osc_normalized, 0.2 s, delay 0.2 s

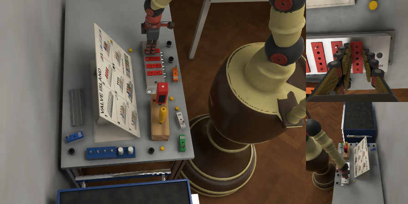R 451 -283 64, 0 0 -100, 0 -100 0, 22. Base. Camera 616 617 1280, -11 -45 -89, -99 10 7

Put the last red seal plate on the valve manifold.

[-0.003, 0.003, -0.004, 0.000, 0.000, 0.000, 0.73, 0.000, 0.000, 0.000]
